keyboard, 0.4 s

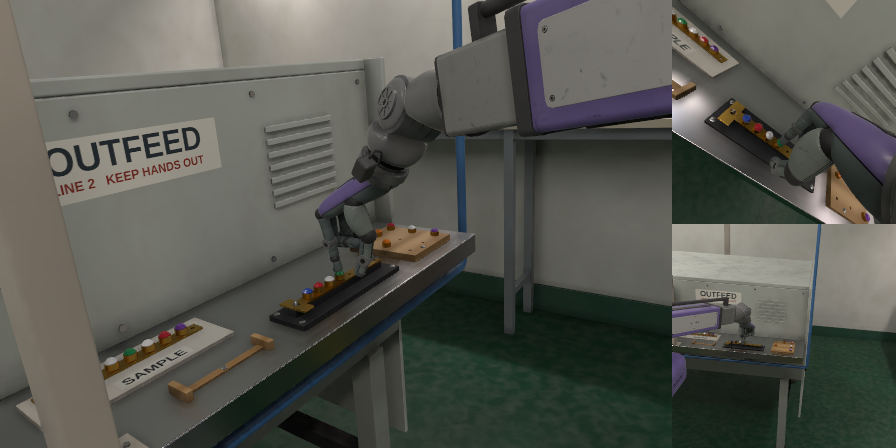R -6 249 658, 2 100 -2, -78 3 62, 8, tips 15 29 122, 15 67 123, 6 36 86, -8 31 78, -18 32 70. Base. Camera 294, -3 28 96, 100 9 0

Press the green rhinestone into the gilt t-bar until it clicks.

> f6 x1
